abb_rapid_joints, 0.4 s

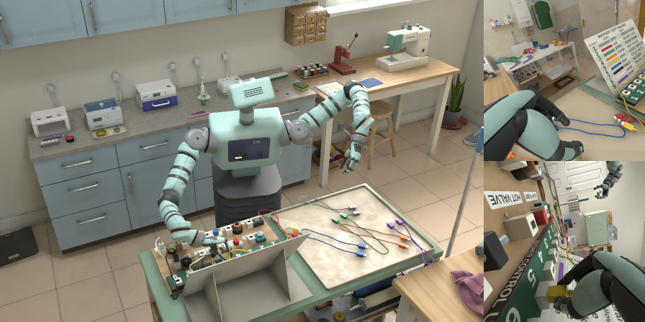R joints 60 39 -15 67 124 -87 -68, 654 -165 62, 47 38 -79, -21 92 32, 3, tips 6 31 103, 13 55 107, 6 38 53. L joints 59 131 -41 120 155 -49 31, 427 333 247, 0 -50 -87, -100 0 0, 15, tips 12 -20 104, 13 -59 105, 6 -36 62. Torso joints 184. Base. Camera 1917 -264 1320, -83 11 -55, 14 99 -2
T_ROB_R: MoveAbsJ [59.9,38.6,-14.6,67.1,124.3,-87.3,-68.3], vmax, fine, tool0;
T_ROB_R: g_MoveTo 3.1;
T_ROB_R: Set_thumb [6.4,31.0,103.3];
T_ROB_R: Set_index [13.4,55.1,106.6];
T_ROB_R: Set_middle [5.6,38.2,52.7];
T_ROB_L: MoveAbsJ [58.8,130.5,-40.8,120.1,155.2,-48.7,30.8], vmax, fine, tool0;
T_ROB_L: g_MoveTo 15.0;
T_ROB_L: Set_thumb [12.5,-19.9,104.4];
T_ROB_L: Set_index [13.0,-58.9,105.0];
T_ROB_L: Set_middle [5.5,-36.1,61.9];
Set_torso [184.2];
Set_base [0.0,0.0,0.0];

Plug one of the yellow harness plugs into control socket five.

T_ROB_R: MoveAbsJ [59.7,38.7,-14.5,67.1,124.5,-87.4,-68.3], vmax, fine, tool0;
T_ROB_R: g_MoveTo 0.8;
T_ROB_R: Set_thumb [7.0,31.3,102.6];
T_ROB_R: Set_index [13.3,54.1,106.1];
T_ROB_L: MoveAbsJ [58.8,130.6,-40.8,120.2,155.1,-48.6,30.9], vmax, fine, tool0;
T_ROB_L: g_MoveTo 15.1;
T_ROB_L: Set_thumb [12.5,-19.8,104.4];
T_ROB_L: Set_index [12.9,-58.7,105.0];
T_ROB_L: Set_middle [5.5,-36.6,61.2];
Set_base [-0.1,0.0,0.0];
